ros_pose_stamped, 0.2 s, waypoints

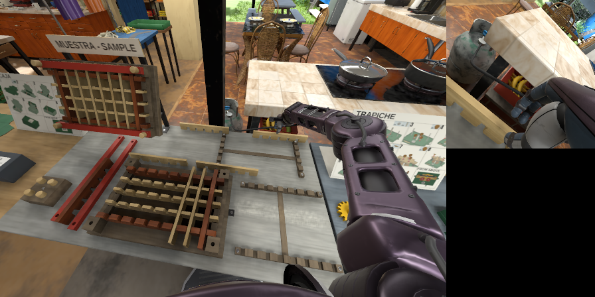R 663 -351 70, 0 0 -100, 96 -27 0, 19, tips 12 24 105, 20 55 105, 5 55 106, -8 34 56, -18 33 50. Base. Camera 128 -12 604, 64 -8 -76, -12 -99 0
pose: {position: {x: 0.6634, y: -0.3513, z: 0.0698}, orientation: {x: -0.798, y: -0.603, z: 0.000, w: 0.001}}
gripper: {position: 0.0190}
thumb: {thumb_x: 0.0125, thumb_y: 0.0236, thumb_z: 0.1045}
index: {index_x: 0.0199, index_y: 0.0549, index_z: 0.1051}
middle: {middle_x: 0.0053, middle_y: 0.0555, middle_z: 0.1057}
ring: {ring_x: -0.0081, ring_y: 0.0340, ring_z: 0.0555}
little: {little_x: -0.0182, little_y: 0.0326, little_z: 0.0498}
base: {forward: 0.0000, left: 0.0000, turn_left: 0.000}

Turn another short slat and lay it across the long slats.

pose: {position: {x: 0.6635, y: -0.3522, z: 0.0527}, orientation: {x: -0.798, y: -0.603, z: 0.000, w: 0.001}}
gripper: {position: 0.0194}
index: {index_x: 0.0199, index_y: 0.0556, index_z: 0.1052}
middle: {middle_x: 0.0053, middle_y: 0.0556, middle_z: 0.1057}
ring: {ring_x: -0.0081, ring_y: 0.0341, ring_z: 0.0550}
little: {little_x: -0.0180, little_y: 0.0326, little_z: 0.0499}
base: {forward: -0.0002, left: 0.0001, turn_left: 0.000}
